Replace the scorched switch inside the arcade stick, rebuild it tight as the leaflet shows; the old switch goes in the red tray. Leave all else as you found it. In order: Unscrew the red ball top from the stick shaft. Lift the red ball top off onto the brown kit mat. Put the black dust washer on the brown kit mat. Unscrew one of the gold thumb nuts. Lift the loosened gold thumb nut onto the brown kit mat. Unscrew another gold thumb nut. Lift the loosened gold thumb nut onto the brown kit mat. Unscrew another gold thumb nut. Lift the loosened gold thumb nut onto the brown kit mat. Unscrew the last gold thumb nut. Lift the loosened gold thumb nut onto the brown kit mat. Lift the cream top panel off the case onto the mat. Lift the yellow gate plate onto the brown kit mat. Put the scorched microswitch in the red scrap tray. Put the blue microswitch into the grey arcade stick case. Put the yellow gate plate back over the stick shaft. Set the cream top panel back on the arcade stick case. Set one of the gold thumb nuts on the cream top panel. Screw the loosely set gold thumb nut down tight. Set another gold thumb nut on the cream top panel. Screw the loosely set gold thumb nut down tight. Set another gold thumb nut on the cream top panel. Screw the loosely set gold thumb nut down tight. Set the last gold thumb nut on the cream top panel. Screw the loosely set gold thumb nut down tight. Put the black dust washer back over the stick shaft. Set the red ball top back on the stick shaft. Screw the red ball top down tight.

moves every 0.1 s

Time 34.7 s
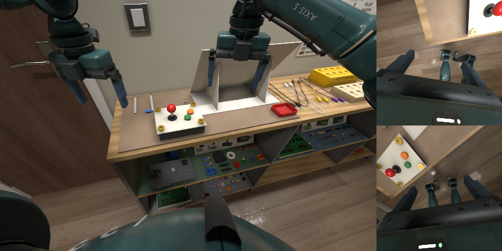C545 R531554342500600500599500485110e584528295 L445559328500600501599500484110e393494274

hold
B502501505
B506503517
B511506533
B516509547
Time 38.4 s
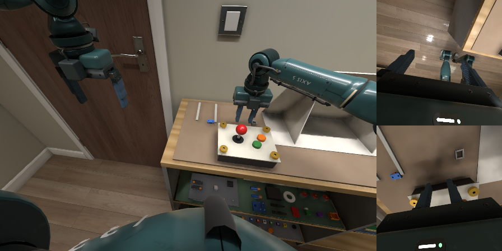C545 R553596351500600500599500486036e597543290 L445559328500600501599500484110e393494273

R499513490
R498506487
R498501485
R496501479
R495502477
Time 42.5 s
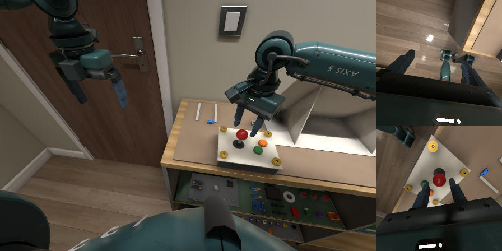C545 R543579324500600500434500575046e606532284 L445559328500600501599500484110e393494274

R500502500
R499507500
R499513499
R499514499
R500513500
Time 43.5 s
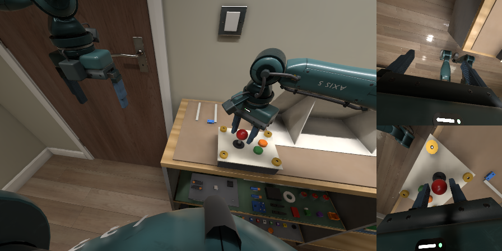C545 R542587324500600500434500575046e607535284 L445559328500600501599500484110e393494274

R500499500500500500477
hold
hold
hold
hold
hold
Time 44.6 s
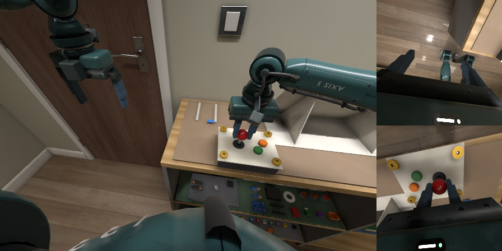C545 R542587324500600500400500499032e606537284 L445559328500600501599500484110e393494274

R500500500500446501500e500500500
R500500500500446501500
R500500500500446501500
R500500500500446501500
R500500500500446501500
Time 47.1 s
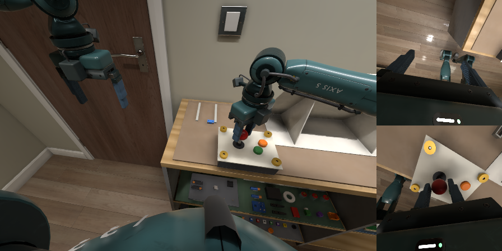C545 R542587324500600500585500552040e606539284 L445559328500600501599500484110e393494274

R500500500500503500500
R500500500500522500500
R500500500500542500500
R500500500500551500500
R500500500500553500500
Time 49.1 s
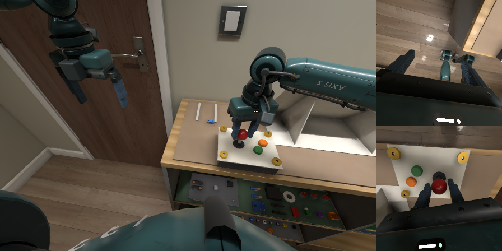C545 R542587324500600500401500487040e606536284 L445559328500600501599500484110e393494274

R500500500500552499500
R500500500500552500500
R500500500500553500500e501496499
R500500500500553499500
R500500500500552499500
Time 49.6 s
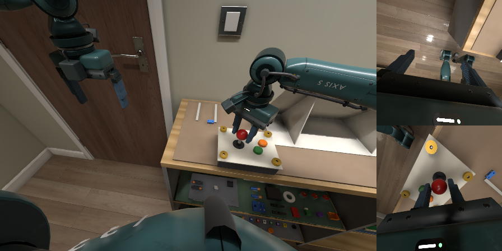C545 R542587324500600500444500583040e606535284 L445559328500600501599500484110e393494274

R500500500500552500500
R500500500500549500500
R500500500500531500500
hold
hold
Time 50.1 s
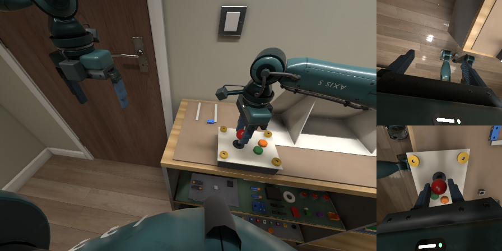C545 R542587324500600500498500600040e606535284 L445559328500600501599500484110e393494274

R500500500500500500489
hold
hold
hold
R500500500500496500500
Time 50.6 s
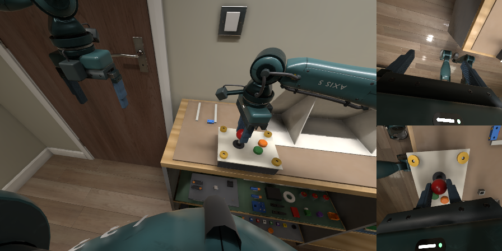C545 R542587324500600500497500600033e606535284 L445559328500600501599500484110e393494274

R500500500500477500495
R500500500500457500500
R500500500500449500500e500499500
R500500500500448500500
R500500500500448500500
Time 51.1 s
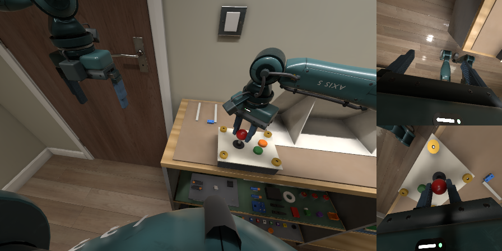C545 R542587324500600500424500565033e606535284 L445559328500600501599500484110e393494274

R500500500500448500500
R500500500500447500500
R500500500500447500500
R500500500500447501500
R500500500500448501500
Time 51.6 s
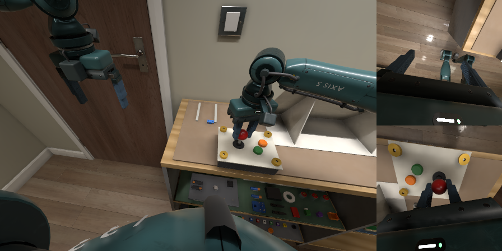C545 R542587324500600500404500471033e606537284 L445559328500600501599500484110e393494274

R500500500500448501500
R500500500500447500500e500499500
R500500500500447500500
R500500500500447501500
R500500500500447501500
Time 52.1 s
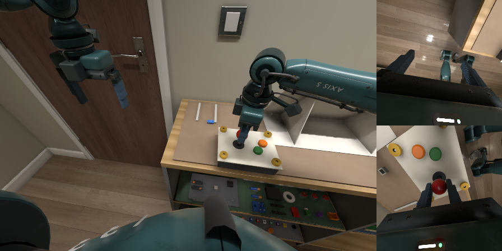C545 R542587324500600500474500403033e606538284 L445559328500600501599500484110e393494274

R500500500500448500500
R500500500500448500500
R500500500500447501500
R500500500500447501500
R500500500500447500500e500499500
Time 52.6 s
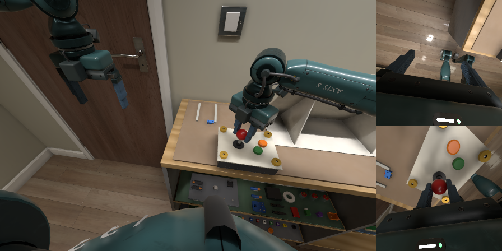C545 R543587324500600500568500426033e606539284 L445559328500600501599500484110e393495274

R500500500500448500500
R500500500500448500500
R500500500500447500500
R500500500499447500500
R500500500499447500500
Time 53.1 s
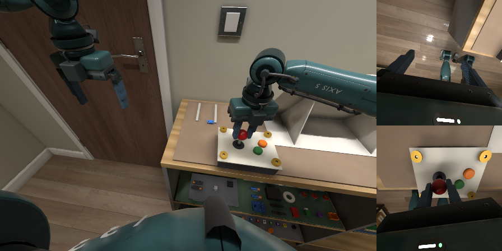C545 R542587324500600500598500518033e606540284 L445560328500600501599500484110e393495274

R500500499500451500500
R500500499500470500500
R500500500500490500500
hold
hold
R500500500500500500515
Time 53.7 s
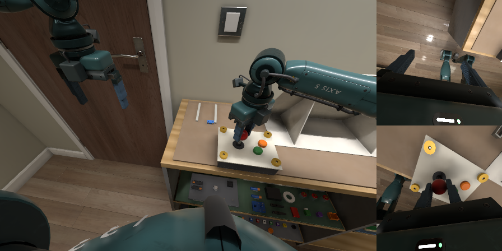C545 R542587324500600500585500552033e606540284 L445560328500600501599500484110e393495274

R500500500500500500508
hold
hold
R500500500500512500500
R500500500500533500500e501497499
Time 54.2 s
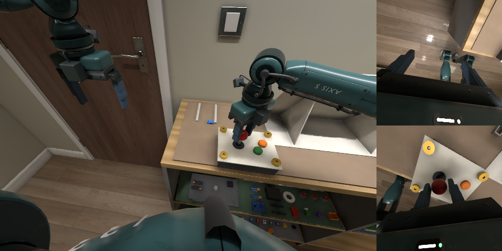C545 R542587324500600500587500550041e606540284 L445560328500600501599500484110e393495274

R500500500500548500500
R500499500500552500500
R500499500500552500500
R500500500500553500500
R500500500500553499500
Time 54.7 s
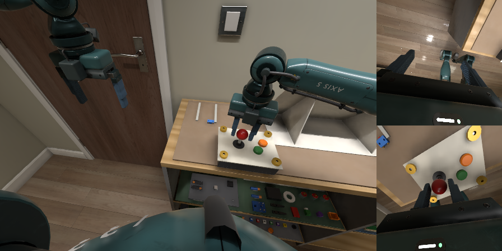C545 R542587324500600500588500453041e606539284 L445559328500600501599500484110e393494274

R500500500500552499500e500497500
R500500500500552500500
R500500500500553500500
R500501500500553500500
R500500500500552500500e501496499
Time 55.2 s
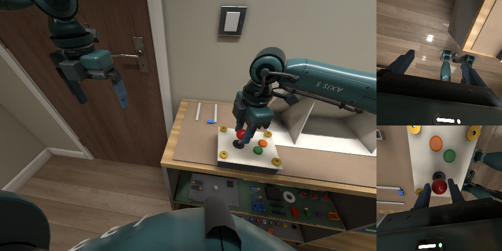C545 R542587324500600500507500400041e606538284 L445559328500600501599500484110e393494274

R500500500500552500500
R500500500500553500500
R500500500500553499500
R500500500500553499500
R500500500500552500500
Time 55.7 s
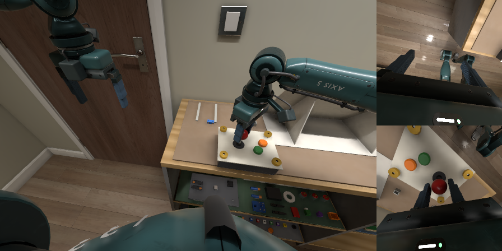C545 R542587324500600500420500441041e606537284 L445559328500600501599500484110e393494274

R500500500500552500500
R500500500500552500500
R500500500500553499500e501495499
R500500500500553499500
R500500500500553500500
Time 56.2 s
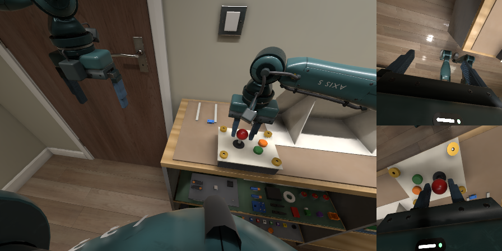C545 R543587324500600500404500526041e606535284 L445559328500600501599500484110e393494274

R500500500500553500500
R500500500500552500500
R500500500500552499500
R500500500500552499500e498495501
R500500500500541500500
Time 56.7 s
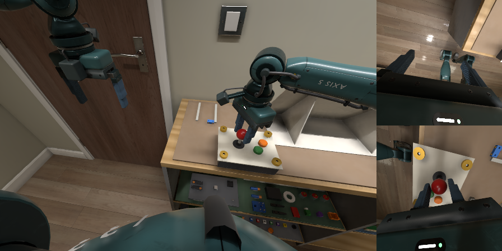C545 R543587324500600500471500596041e606534284 L445559328500600501599500484110e393494274

R500500500500519500500
hold
R500500500500500500500
R500500500500500500489
hold
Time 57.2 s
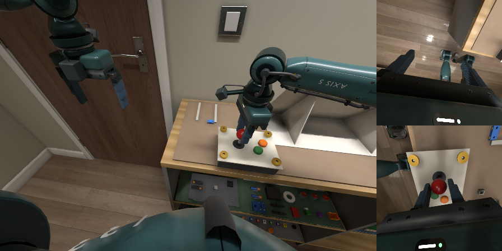C545 R543587324500600500497500600035e606534284 L445559328500600501599500484110e393494274

hold
hold
R500500500500488500500
R500500500500467501495
R500500500500452501500
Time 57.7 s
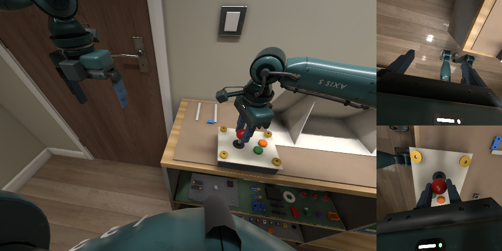C545 R543587324500600500474500597033e606535284 L445559328500600501599500484110e393494274

R500500499500448500500
R500500499500448500500
R500500500500447500500
R500500500500447500500
R500500500500447500500e500500500
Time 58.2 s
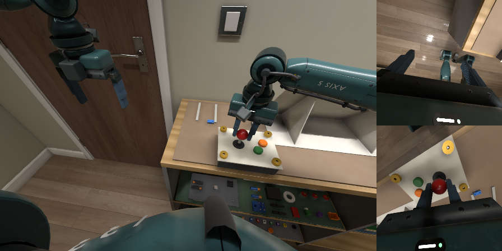C545 R542587324500600500405500530033e606536284 L445559328500600501599500484110e393494274

R500500500500447500500
R500500500500448500500
R500500500500448500500
R500500500500447500500
R500500500500447500500
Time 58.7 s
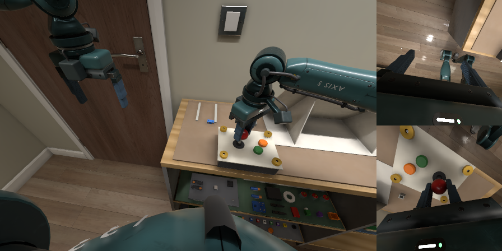C545 R542587324500600500424500436033e606537284 L445559328500600501599500484110e393494274

R500500500499447501500
R500500500499447501500e500499500
R500500500500448500500
R500500499500448500500
R500500500500447501500
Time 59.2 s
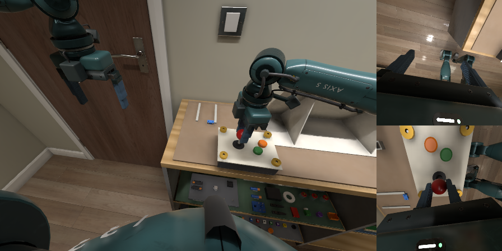C545 R542587324500600500513500401033e606538284 L445560328500600501599500484110e393494274

R500500500499447501500
R500500500500448500500
R500500500500447500500
R500500500500447500500
R500500500500448500500
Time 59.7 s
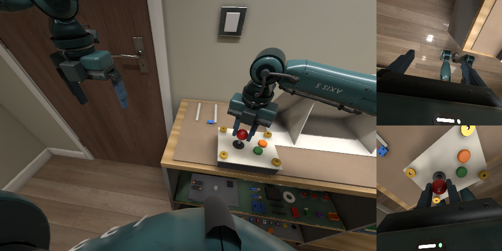C545 R542587324500600500587500450033e606540284 L445560328500600501599500484110e393495274

R500500500500448500500
R500500500500447500500
R500500500500447500500e500498500 Le500501500
R500500500500459500500
R500500500500481500500
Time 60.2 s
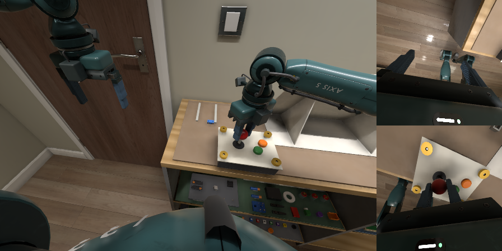C545 R542587324500600500590500544033e606539284 L445559328500600501599500484110e393495274

hold
hold
R500500500500500500514
R500500500500500500508
hold
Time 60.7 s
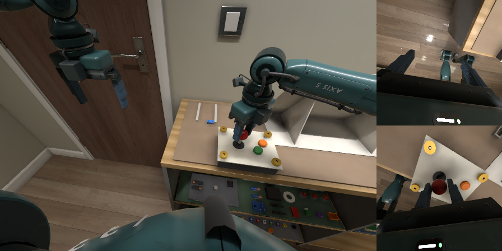C545 R542587324500600500585500552041e606539284 L445559328500600501599500484110e393495274

hold
R500500500500503500500
R500500500500522500500
R500500500500542500500
R500500500500551500500
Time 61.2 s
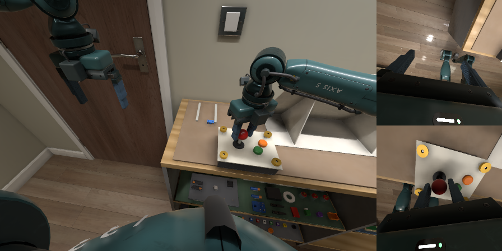C545 R542587324500600500598500522041e606539284 L445559328500600501599500484110e393495274

R500500500500553500500
R500500500500553500500
R500500500500552500500e501496499
R500500500500552500500
R500499500500553500500
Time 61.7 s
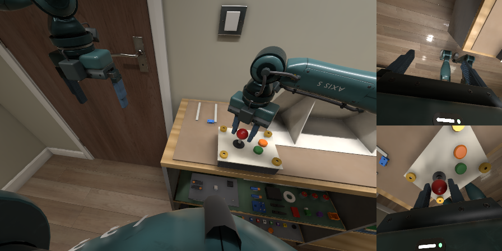C545 R542586324500600500577500437041e606538284 L445559328500600501599500484110e393494274

R500500500500553500500
R500500500500552500500
R500500500500552500500
R500500500500553500500
R500500500499553499500e500496500
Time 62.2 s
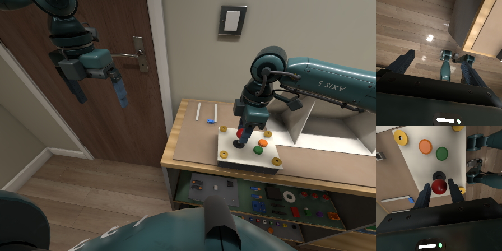C545 R542586324500600500488500401041e606538284 L445559328500600501599500484110e393494274

R500500500499552499500
R500500500500553500500
R500500500501553500500
R500500500500552499500
R500500500500552499500
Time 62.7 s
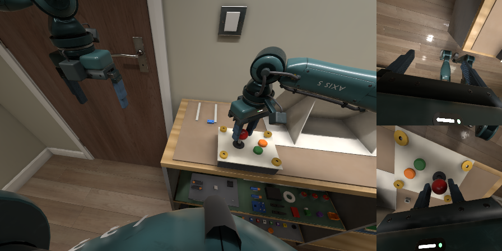C545 R542587324500600500406500467041e606537284 L445559328500600501599500484110e393494274

R500500500500553500500e501496499
R500500500500553500500
R500500500500553499500
R500500500500552499500
R500500500500552500500
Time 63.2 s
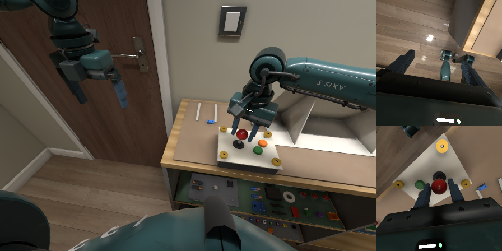C545 R542587324500600500416500554041e606536284 L445559328500600501599500484110e393495274

R500500500500553500500
R500500500500553500500e499495500
R500500500500549500500
R500500500500530500500
R500500500
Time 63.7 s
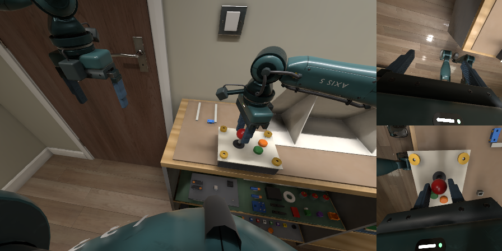C545 R543586324500600500496500600041e607534284 L445559328500600501599500484110e393494274

hold
R500500500500500500489
hold
hold
hold
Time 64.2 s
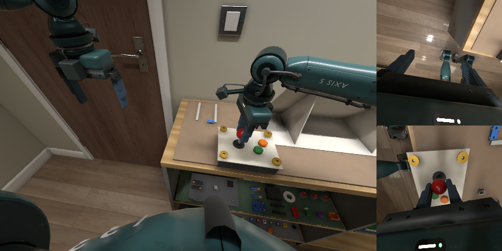C545 R542586324500600500497500600033e606534284 L445559328500600501599500484110e393494274

R500500500500496500500
R500500500500478500495
R500500500500458500500
R500500500500449500500
R500500500500447500500
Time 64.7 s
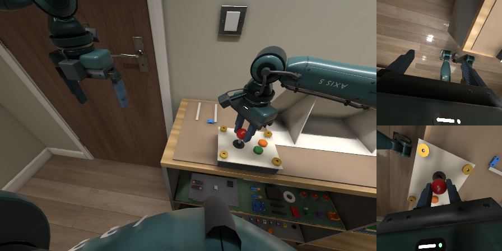C545 R542586324500600500447500585033e606535284 L445559328500600501599500484110e393494274

R500500500500447500500
R500500500500448500500
R500500500500448500500e500499500
R500500500500447500500
R500500500500447500500
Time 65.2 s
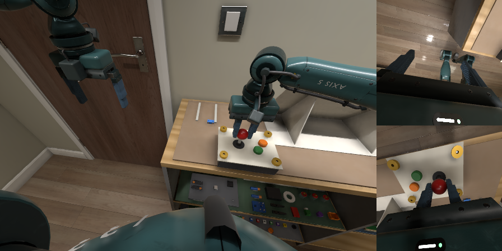C545 R542586324500600500401500510033e606536284 L445559328500600501599500484110e393494274

R500500500500447500500
R500500500500448501500
R500500500500448501500
R500500500500447500500
R500500500500447500500
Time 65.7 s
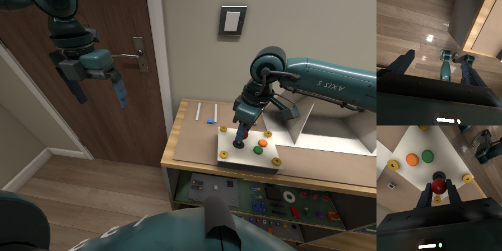C545 R542586324500600500446500416033e606537284 L445559328500600501599500484110e393494274

R500500500500447500500
R500500500500447501500e501497499
R500500500500447501500
R500500500500448500500
R500500500500448500500
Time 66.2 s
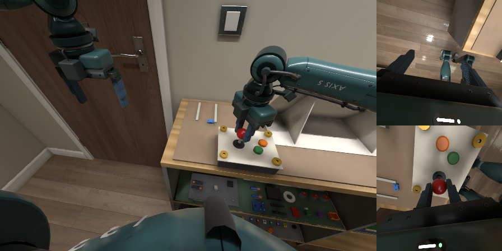C545 R542586324500600500534500406033e606537284 L445559328500600501599500484110e393494274

R500500500500447500500
R500500500500447500500
R500500500500448500500
R500500500500448500500
R500500500500447500500
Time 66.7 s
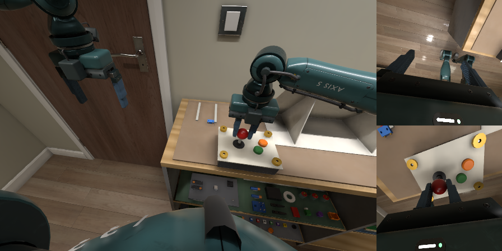C545 R542586324500600500597500477033e606539284 L445559328500600501599500484110e393494274

R500500500500447500500
R500500500499451500500
R500500500499470500500
R500500500500490500500
hold
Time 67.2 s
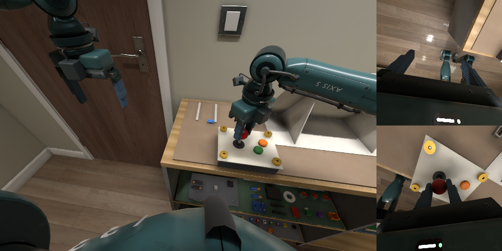C545 R542586324500600500586500552033e606540284 L445559328500600501599500484110e393494274

hold
R500499500
R500497500
R500495500
R500495500
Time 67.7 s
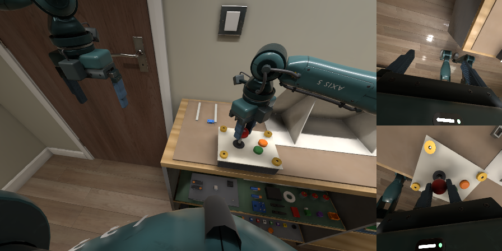C545 R542585324500600500585500552033e606539284 L445559328500600501599500484110e393494274

R500497500
hold
hold
R498487501
R492477501500503500500e495485503
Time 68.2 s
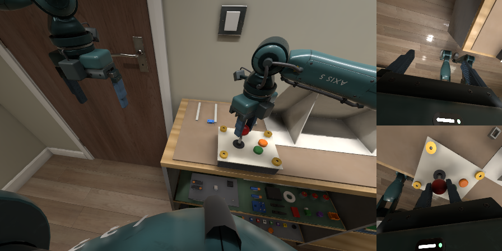C545 R542582324500600500585500552033e605538285 L445559328500600501599500484110e393494274

R475487503500512500500
R458503506500520500500
R449516508500524500500
R447522508500525500500
R447525508500526500500
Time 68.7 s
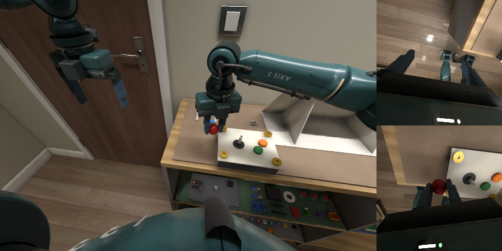C545 R520584327501600499598499518033e588537295 L445559328500600501599500484110e393494274

R448526508501525501500
R458529506501520501500
R470531504501514500500
R485531503501508500500
R495529501
